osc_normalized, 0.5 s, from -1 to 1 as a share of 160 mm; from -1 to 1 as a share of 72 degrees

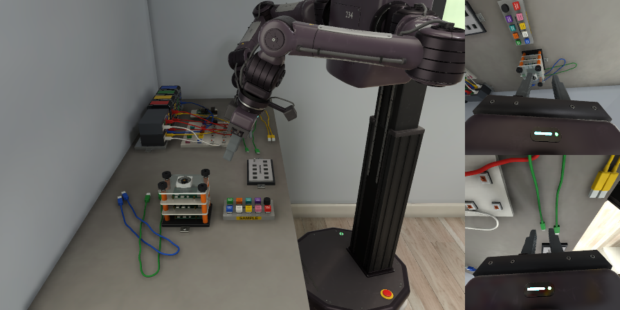R 398 -179 57, 5 35 -94, -99 14 0, 25. L 556 294 248, 33 -17 -93, 47 88 1, 40. Base. Camera 712 1038 640, -18 -86 -47, -97 22 -3

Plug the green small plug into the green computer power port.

[0.003, 0.038, -0.129, 0.035, -0.004, 0.021, 0.55, 0.000, 0.000, 0.000, 0.000, 0.000, 0.000, 0.27, 0.000, 0.000, 0.000]
